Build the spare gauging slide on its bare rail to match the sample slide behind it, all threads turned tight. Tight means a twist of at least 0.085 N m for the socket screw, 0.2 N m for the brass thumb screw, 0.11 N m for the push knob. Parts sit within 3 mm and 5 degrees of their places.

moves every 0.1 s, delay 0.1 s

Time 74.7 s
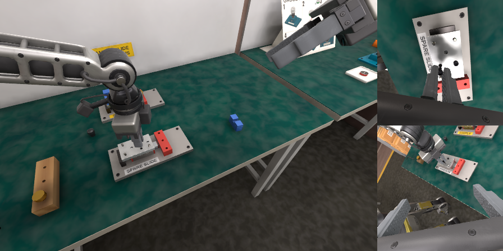C547 R533534320426567499532536587110e614543279 L466596325499600500497500600008e407517291

L500507500
L500507501
L500509500
L500510500
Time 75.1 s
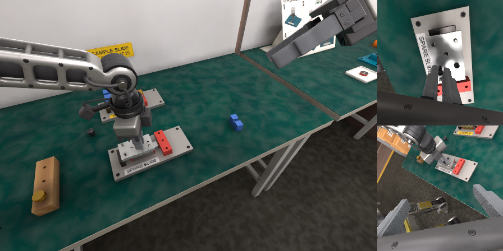C547 R533534320426567499532536587110e614543279 L466599325499600500497500600008e408518292

L500506500
hold
hold
L500502500501524500500e500499500
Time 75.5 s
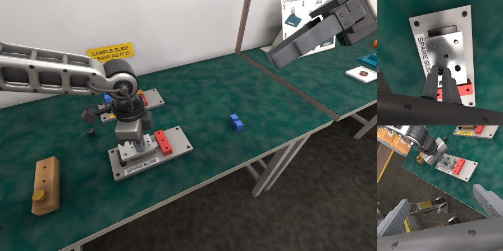C547 R533534320426567500532536587110e614543279 L466602325499600500497500600008e408520292

L500502500501548500500
L500502500500556500500
L500501500500556500500
L500501500500557500500
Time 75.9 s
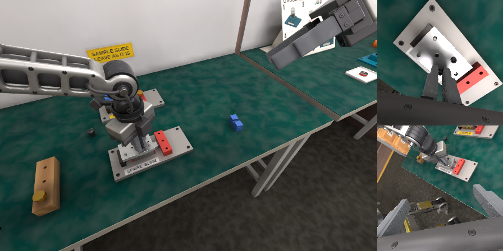C547 R533535320426567499532536587110e614543279 L466602325499600501560500580008e408520292

L500501500500557500500e500500500
L500501500500557500500
L500501500500557500500
L500501500500556500500
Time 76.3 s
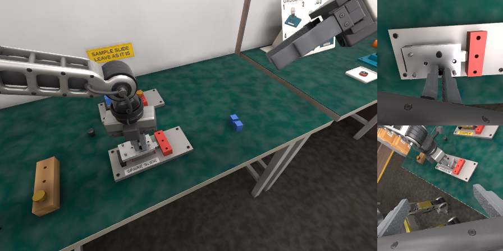C547 R533535320426567500532536587110e614543279 L466602325500600501600500494008e407521292

L500501500501556500500
L500501500501556500500
L500501500500556501500e500500500
L500501500500557501500
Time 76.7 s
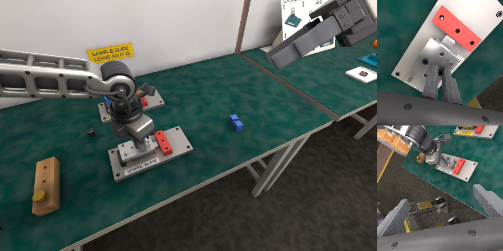C547 R533535320426567499532536587110e614543279 L466602325501600501569500427008e406523292

L500501500500557500500
L500501500500556500500
L500501500500556500500e500500500
L500501500500556500500
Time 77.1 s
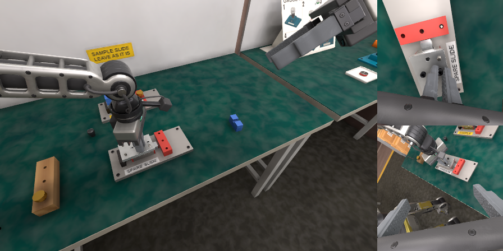C547 R533535320426567499532536587110e614543279 L466602325501600500478501402008e406523292

L500501500500556500500
L500501500501556500500
L500501500501556500500
L500501500500557501500e502499501
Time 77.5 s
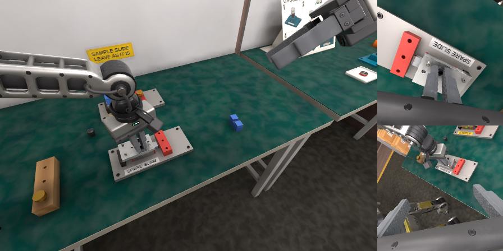C547 R533534320426567499532536587110e614543279 L466602325501600500412501453008e406524292

L500501500500557501500
L500501500500556500500
L500501500500556500500
L500501500500556500500
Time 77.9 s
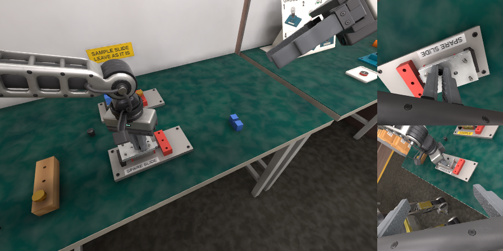C547 R533534320426567500532536587110e614542279 L466602325500600500407501537008e406524292

L500501500500552500500e500499500
L500501500501533500500
hold
hold
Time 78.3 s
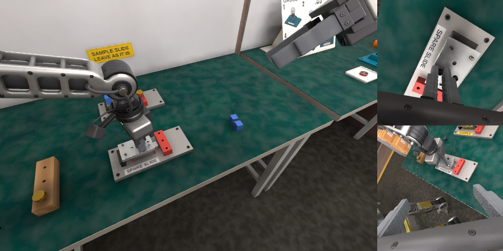C547 R533534320426567499532536587110e614543279 L466602325500600500437500578008e406524292

hold
L500501500500500500510
L500501500500500500506
hold
L500499500500499500500
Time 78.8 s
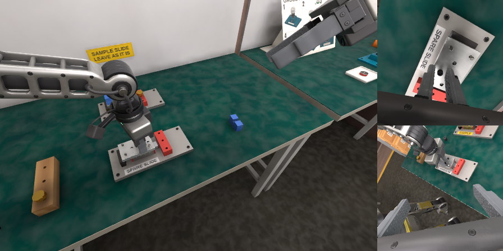C547 R533534320426567499532536587110e614543279 L466602325500600500437500578018e406524292

L500498500500487500500
L500496500500466500500
L500494500500451500500
L500493500500447500500
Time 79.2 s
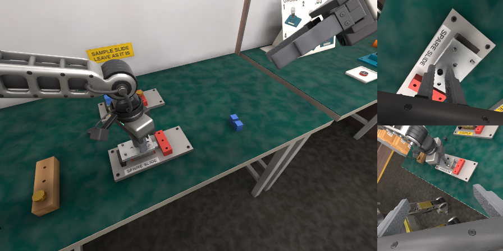C547 R533534320426567499532536587110e614543279 L466601325500600500420500560014e406524292

L500495500499447500500e501494500
L500498500500447499500e501495500
L500500501500447499500
L500501500500447500500
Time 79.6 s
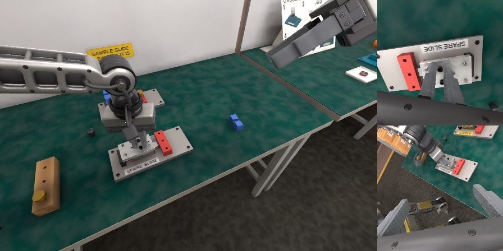C547 R533534320426567499532536587110e614543279 L466599325501600500404501473014e406522291

L500500500500447500500
L500500500500447500500e501495500
L500500500500447499500
L501500500500447499500
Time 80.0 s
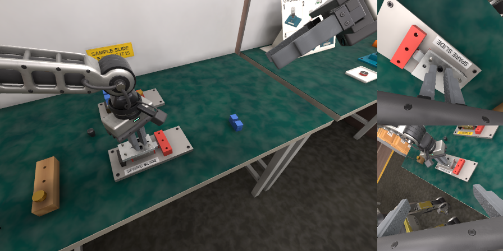C547 R533534320426567499532536587110e614543279 L466599325501600500454501411014e406521291

L500500500500446500500
L500500500500447500500
L500500500500447500500e501495500
L500500500499447500500
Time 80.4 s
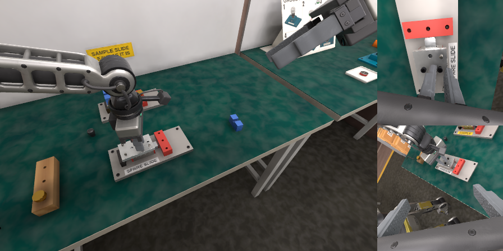C547 R533534320426567499532536587110e614542279 L466599325501600501533501406014e406520291

L500500500499447499500
L500501500500447500500
L500501500500447500500
L500500500500446500500e501496500
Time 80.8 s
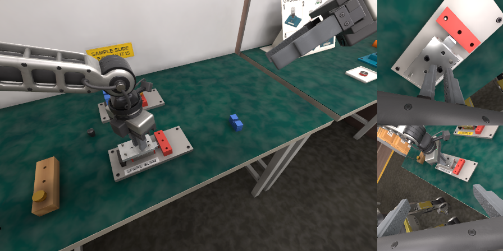C547 R533534320426567499532536587110e614543279 L466600325500600501587500451014e407520292

L499500500500446500500
L500500500500447500500
L500501500500447500500e503496501
L500504500500447499500
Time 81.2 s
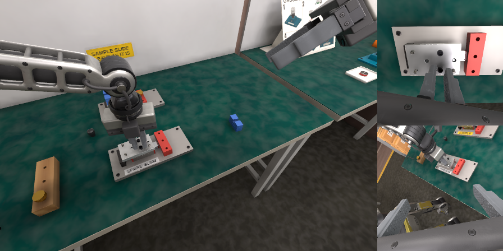C547 R533534320426567499532536587110e614543279 L466600325500600501592500540014e408518292

L500506500500447499500
L500507500499447500500e504499502
L500505500499447500500e505496502
L500502500500447500500
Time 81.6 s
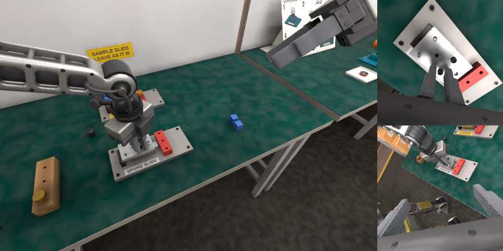C547 R533534320426567499532536587110e614543279 L466602325500600500543500590014e408518292

L500500500500459500486
L501499500500481500500
L500500500500495500500
hold
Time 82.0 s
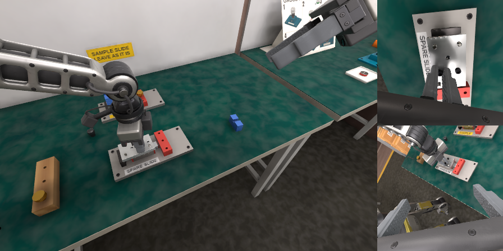C547 R533534320426567499532536587110e614543279 L466603325500600500486500599009e409517292

L500500500500514500500
L500500500500537500500
L500500500500552500500
L500500500500557500500
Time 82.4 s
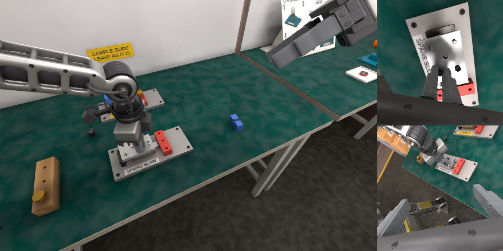C547 R533534320426567499532536587110e614543279 L466603325500600500523500597009e409518292

L500500500500557500500
L500500500501557500500e500500500
L500500500501557500500
L500500500500558500500
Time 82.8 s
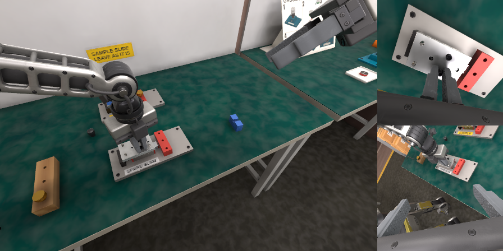C547 R533534320426567499532536587110e614543279 L466603325500600501590499544009e408519292

L500500500500558500500
L500500500500557500500
L500500500500557500500
L500500500501557500500e500500500
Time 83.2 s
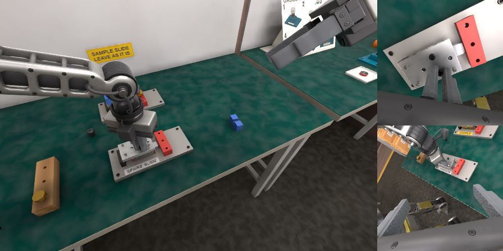C547 R533535320426567499532536587110e614543279 L466603325501600500595499469009e407521292

L500500500501557500500
L500500500500558501500
L500500500500558501500
L500500500500557500500
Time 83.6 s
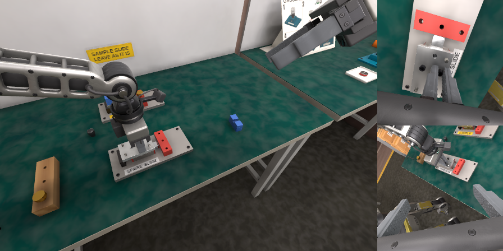C547 R533535320426567499532536587110e614543279 L466603325500600500525500403009e407522292

L500500500500557500500e500501500
L500500500501557500500
L500500500501557500500
L500500500500558500500e500500500
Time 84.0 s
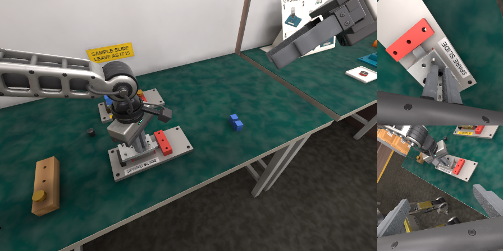C547 R533534320426567500532536587110e614543279 L466603325500600500451500413009e407523292

L500500501500558500500
L500500501500557500500
L500500500501557500500
L500500500501558500500e500500500
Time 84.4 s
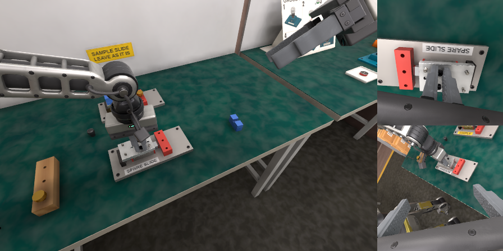C547 R533534320426567500532536587110e614543279 L466603325500600500402500482009e407523292

L500500500500558500500
L500500500500557500500
L500500500501544500500
L500500500500521500500
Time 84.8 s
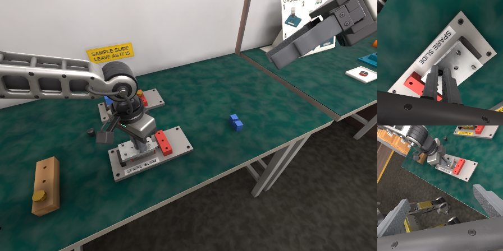C547 R533534320426567499532536587110e614543279 L466603325500600500429500571009e406524292

L500501500500505500500
hold
hold
L500500500500500500510
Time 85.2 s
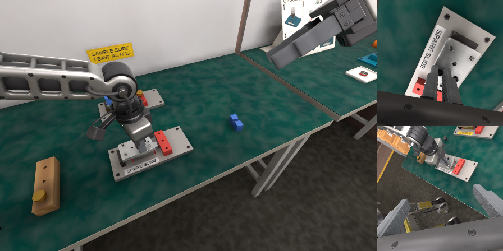C547 R533534320426567499532536587110e614543279 L466603325500600500437500578009e406524292

L500500500500500500506
hold
hold
L500499500500488500500
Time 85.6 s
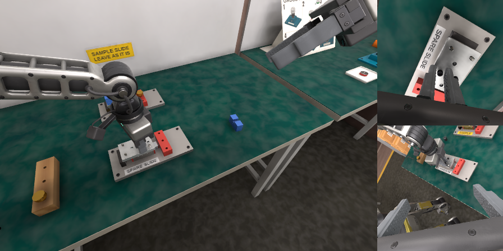C547 R533534320426567499532536587110e614543279 L466603325500600500437500578015e406524292

L500496500500466500500e501494500
L500494500500451500500e501493500
L500494500500448500500e501495500
L500495500500447499500e499497499
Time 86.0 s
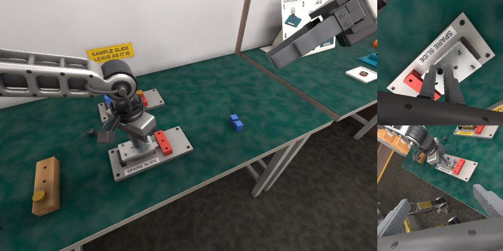C547 R533535320426567499532536587110e614543279 L466601325500600500406500534015e406522292

L500498500500447499500e501496500
L500499500500447500500
L500500500500447500500
L500500500500447499500
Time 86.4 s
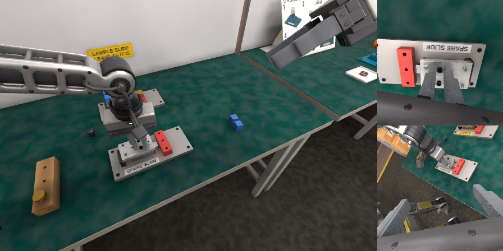C547 R533534320426567499532536587110e614543279 L466600325500600501407500464015e406521292

L500500500500446499500
L500500500499446500500
L500500500499447500500e503495501
L500500501500447500500
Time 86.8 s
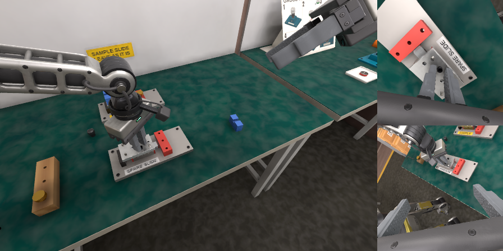C547 R533534320426567499532536587110e614543279 L466600325500600500473500404015e407520292

L500500500500447500500
L500500500500447499500
L500499500500447500500
L500499500500447500500e501496500
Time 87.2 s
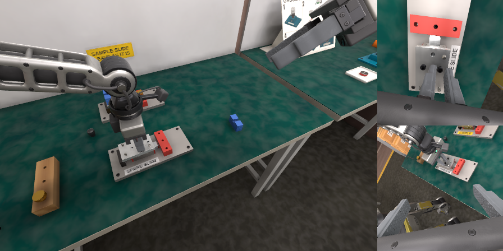C547 R533534320426567499532536587110e614543279 L466600325501600500552500414015e407519292

L500500500500447500500
L500500500500447500500
L500500500500447500500e502494500
L500500500500447500500
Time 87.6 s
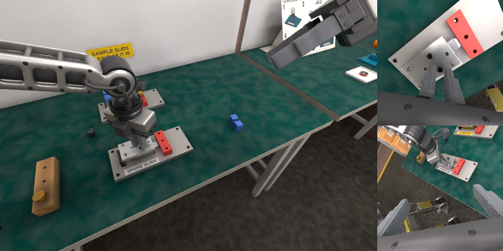C547 R533535320426567499532536587110e614543279 L466600325500600500598500479015e408517292

L501500500500447500500
L500501500500447500500
L500504500500447499500
L500506500500446499500e503497501
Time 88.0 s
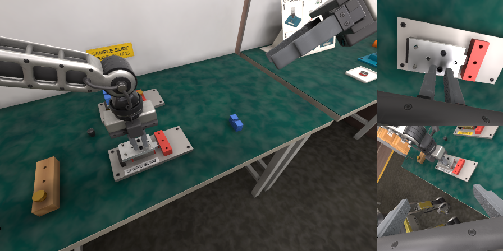C547 R533534320426567499532536587110e614543279 L466600325500600501588500548015e408517292

L500506500499446500500
L500504500500447500500
L500503500500447500500
L500500500500459500485
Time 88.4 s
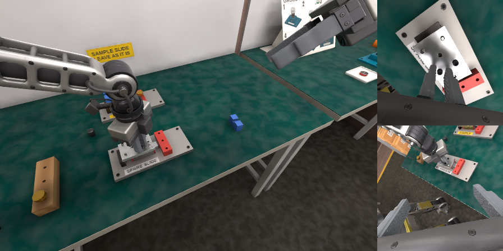C547 R533534320426567499532536587110e614543279 L466602325500600501514499599015e410516292

L500499500500481500500
hold
hold
L500500500500513500500
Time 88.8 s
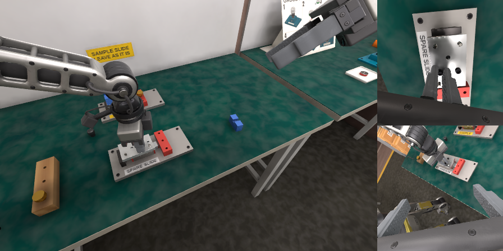C547 R533534320426567499532536587110e614543279 L466602325500600501487499599008e410515292

L500500500500537500500
L500500500500553500500e499502500
L500500500500557500500
L500500500500557500500
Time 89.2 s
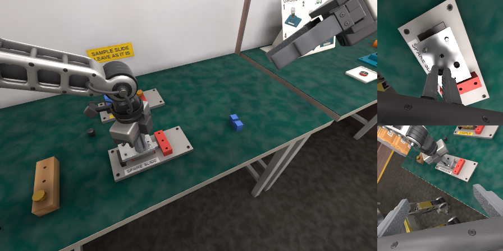C547 R533535320426567499532536587110e614543279 L466603325501600500545499589008e409517292

L500500500500557500500
L500500500500557500500
L500500500501557501500e500501500
L500500500501557500500
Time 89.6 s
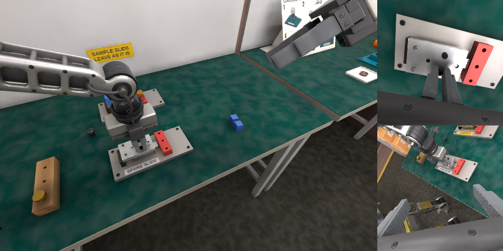C547 R533535320426567499532536587110e614543279 L466603325501600500597499523008e408518292

L500500500500558500500
L500500500500558500500
L500500500500557500500
L500500500500557500500e500500500
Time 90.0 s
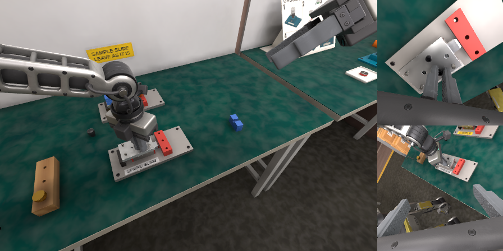C547 R533534320426567499532536587110e614543279 L466603325501600500585500448008e408520292

L500500500501557500500
L500500500501557500500
L500500500500558501500
L500500500500558501500
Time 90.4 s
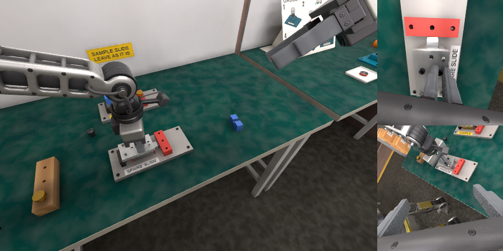C547 R533534320426567499532536587110e614543279 L466603325501600500504500400008e407521292

L500500500500557500500e500500500
L500500500500557500500
L500500500500557500500
L500500500500558500500
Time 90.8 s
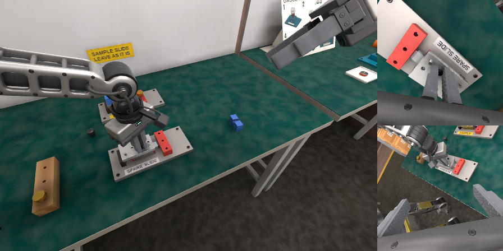C547 R533535320426567499532536587110e614543279 L466603325500600500425500434008e407522292

L500500500501558500500
L500500500501557500500e500500500
L500500500500557500500
L500500500500557500500
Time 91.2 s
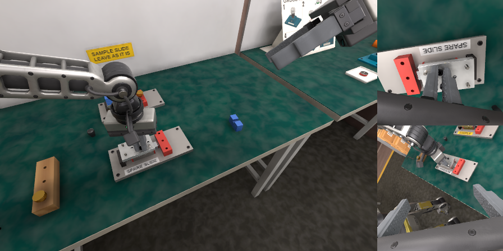C547 R533535320426567499532536587110e614543279 L466603325501600500401500516008e406523292

L500500500501558500500
L500500500501545500500
L500500500500521500500
hold
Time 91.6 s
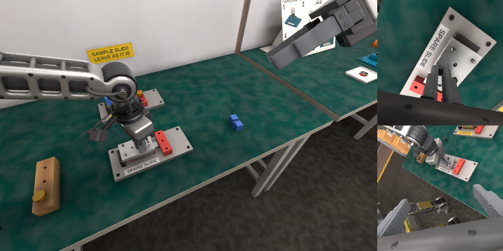C547 R533535320426567499532536587110e614543279 L466603325501600501434500575008e406524292

hold
L500500500500500500510
L500500500500500500506e503495501
Le503495501
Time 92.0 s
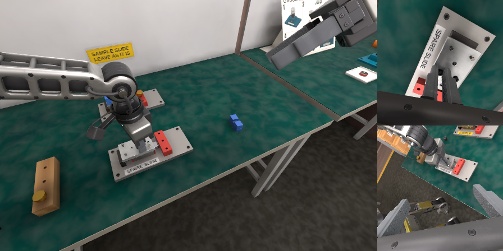C547 R533535320426567499532536587110e614543279 L466603325501600500438500578008e406524292

hold
L500500500500496500500
L500498500500477500500
L500495500500457500500
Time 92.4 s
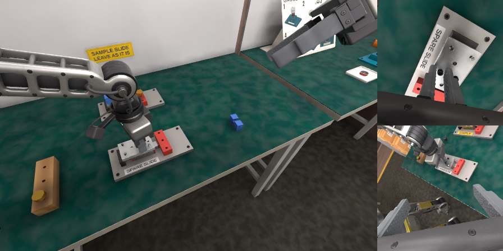C547 R533534320426567500532536587110e614542279 L466602325501600500436500577014e407522292

L500494500500448500500
L500494500500447500500
L500496500500447499500
L500499500500446499500e501495500
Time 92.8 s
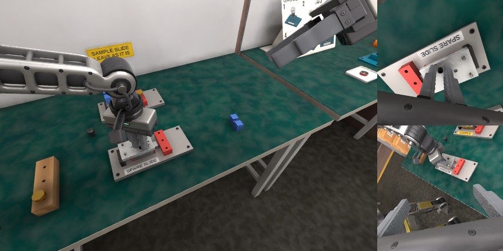C547 R533534320426567499532536587110e613542279 L466600325500600501400500505014e406521291

L500500500499446500500
L500500500499447500500
L500500500500447499500
L500500500500447499500
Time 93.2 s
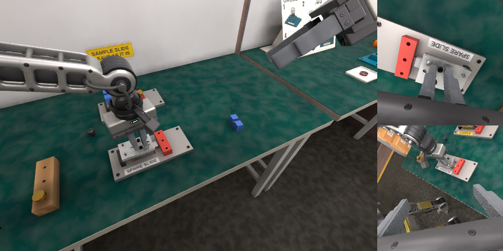C547 R533534320426567499532536587110e614543279 L466600325500600500429500430014e407520292

L500500500500447500500e501495500
L500500500500447500500
L500500500500447500500
L500500500500446500500
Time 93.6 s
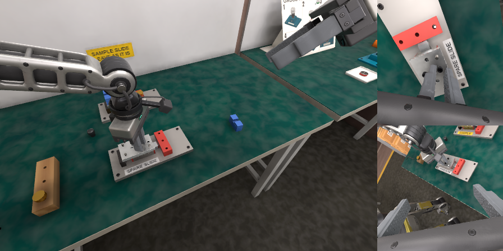C547 R533535320426567499532536587110e614543279 L466600325501600501503501400014e407519292

L500500500500446500500e502494500
L500500500500447500500
L500500500500447499500
L500500500500447499500
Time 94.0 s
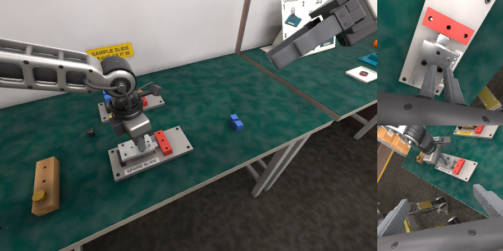C547 R533534320426567500532536587110e614543279 L466600325500600501568500427014e408517292

L500500500500447500500
L500500500499447500500e504494501
L500500500499447500500
L500500500500447500500
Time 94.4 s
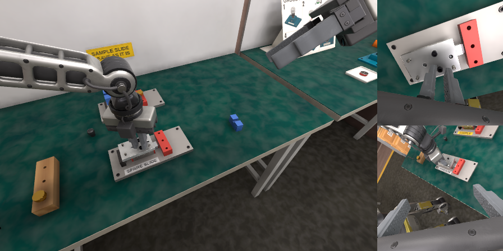C547 R533534320426567499532536587110e614543279 L466600325500600500600500510014e409515292

L500502500500446500500
L500505500500446500500
L500507500500447500500
L500506500500447500500e504496501
